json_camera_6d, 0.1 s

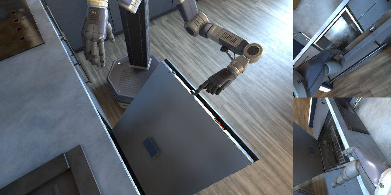R -140 -164 564, 3 48 88, -23 86 -46, 96, tips 15 -12 123, 21 106 124, 4 106 125, -13 107 122, -28 104 102. L 281 -25 751, -23 66 72, 83 -26 50, 0, tips 33 -78 95, 29 -110 121, 6 -40 64, -10 -37 59, -22 -38 55. Camera 1348, -3 -48 -88
{"right": {"position": [-0.140, -0.164, 0.564], "rotation": [0.973, 0.183, -0.137, -0.227, 0.858, -0.460], "gripper": 0.096, "thumb": [0.015, -0.012, 0.123], "index": [0.021, 0.106, 0.124], "middle": [0.004, 0.106, 0.125], "ring": [-0.013, 0.107, 0.122], "little": [-0.028, 0.104, 0.102]}, "left": {"position": [0.281, -0.025, 0.751], "rotation": [-0.514, -0.706, 0.487, 0.827, -0.257, 0.500], "gripper": 0.000, "thumb": [0.033, -0.078, 0.095], "index": [0.029, -0.110, 0.121], "middle": [0.006, -0.040, 0.064], "ring": [-0.010, -0.037, 0.059], "little": [-0.022, -0.038, 0.055]}}

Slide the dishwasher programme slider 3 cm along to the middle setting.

{"right": {"position": [-0.140, -0.164, 0.564], "rotation": [0.973, 0.183, -0.138, -0.227, 0.858, -0.461], "gripper": 0.096, "thumb": [0.015, -0.012, 0.123], "index": [0.021, 0.106, 0.124], "middle": [0.004, 0.106, 0.125], "ring": [-0.013, 0.107, 0.122], "little": [-0.028, 0.104, 0.102]}, "left": {"position": [0.283, -0.028, 0.749], "rotation": [-0.512, -0.707, 0.487, 0.828, -0.256, 0.499], "gripper": 0.000, "thumb": [0.033, -0.078, 0.095], "index": [0.030, -0.110, 0.121], "middle": [0.006, -0.040, 0.064], "ring": [-0.010, -0.037, 0.058], "little": [-0.022, -0.038, 0.055]}}
